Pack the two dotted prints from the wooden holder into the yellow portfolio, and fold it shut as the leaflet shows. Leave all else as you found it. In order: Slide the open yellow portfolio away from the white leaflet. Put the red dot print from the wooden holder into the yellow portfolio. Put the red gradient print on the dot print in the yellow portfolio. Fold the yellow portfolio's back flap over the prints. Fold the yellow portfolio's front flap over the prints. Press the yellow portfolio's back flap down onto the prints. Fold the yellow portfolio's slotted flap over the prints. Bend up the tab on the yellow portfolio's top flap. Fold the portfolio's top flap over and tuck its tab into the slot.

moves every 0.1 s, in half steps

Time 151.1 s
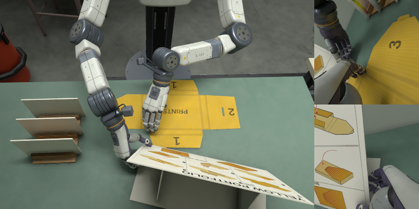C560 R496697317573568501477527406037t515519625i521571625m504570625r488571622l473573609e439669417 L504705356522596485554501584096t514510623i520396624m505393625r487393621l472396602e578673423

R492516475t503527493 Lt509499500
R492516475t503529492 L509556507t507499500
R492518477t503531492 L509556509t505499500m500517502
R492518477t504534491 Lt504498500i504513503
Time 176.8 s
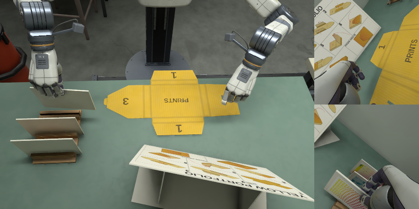C560 R432662354500600500505500400000t515539624i521552626m505552625r487551621l473549609e389649443 L568686368503600504554495584034t516488615i516422608m506457574r490460566l479461560e626668445

R618498505 Lt500489500i501508498m500500498r500500498l500500498
R620498509e543494454 Lt499503502i500500499m500499500r500500499l500500499
R620500509498498500500 Lt500501493i500498499m500500501l500500501
R617502513494498499500 Lt500497496i501503499m500500499r500500499l501500500
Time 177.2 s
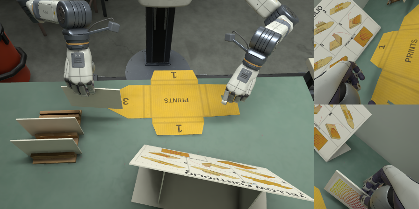C560 R456662356500600499506499400000t515539624i521553626m505552625r487551621l473549609e398648434 L568686368503600504554495584030t516485611i516423607m506457574r490460565l479461559e626668445

R619508517490498499500 Lt499503498i500499500m500500499r500500499
R616512523484498500500 Lt499502499m500500501r500500501l500500501
R614516529478496500500 Lt500501496l500500501
R615522535472494501500 Lm500500501
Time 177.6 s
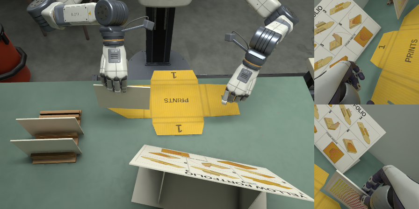C560 R479664360500599486508486401000t515539624i521553626m505552625r487551621l473549609e407651427 L568686368503600504554495584030t515485608i516422607m506457574r490460566l479461560e626668445

R613526539466492501500e540524478
R608528542462492500500e544524478
R602530544460492500500
R600532546460492500500
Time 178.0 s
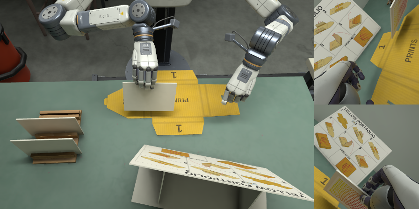C560 R500670368500592461513461409000t516539624i521553626m505552625r487551621l473549609e416656422 L568686368503600504554495584030t516484607i516422607m506457574r490460566l479461560e626668445

R600534544462492500500
R597532541464494501500e570536479
R587528536466494501500e570530483
R568520529472494501500e555522487
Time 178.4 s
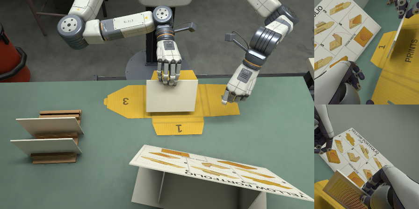C560 R519675375502580440517440422000t516539624i521553626m505552625r487551621l473549609e429664418 L568686368503600504554495584030t516484607i516422607m506457574r490460566l479461560e626668445

R546514520480496500500
R523508510t501519492i499486494
R510504505496500500500
R500500500
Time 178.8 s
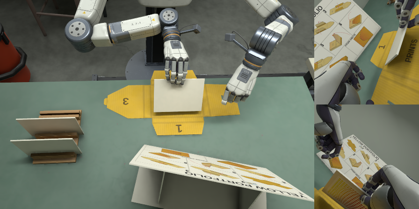C560 R524677377503575434518435426000t516539624i521553626m505552625r487551621l473549609e435667417 L568686368503600504554495584030t516484607i516422607m506457574r490460566l479461560e626668445

hold
hold
hold
R500510500500500498500
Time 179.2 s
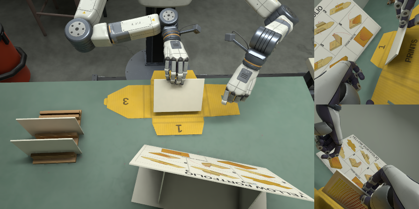C560 R524677377503575434518435426000t516539624i521553626m505552625r487551621l473549609e435667417 L568686368503600504554495584030t516484607i516422607m506457574r490460566l479461560e626668445

R500520500500502496500
R500528502500502496500
R499528506
R498528516500500498500
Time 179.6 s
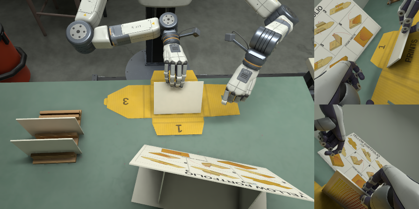C560 R524682377504576435516435426000t516539624i521553626m505552625r487551621l473549609e435670418 L568686368503600504554495584030t516484607i516422607m506457574r490460566l479461560e626668445

R498526522e499512506
R498522522
R498520518t500514495i499489496
Rt500505499i500496499m500499500r500499500
